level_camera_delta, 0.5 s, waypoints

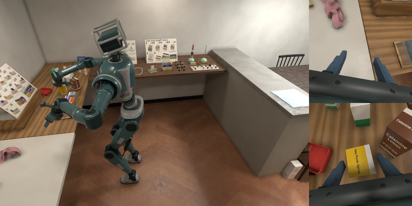R -876 885 1520, -21 78 59, 95 1 32, 78. L -665 783 886, -63 77 11, 18 0 98, 66. Base. Camera 1776, 0 58 81, 100 -1 0

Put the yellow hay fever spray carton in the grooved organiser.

R500505502500500500460 L500500500
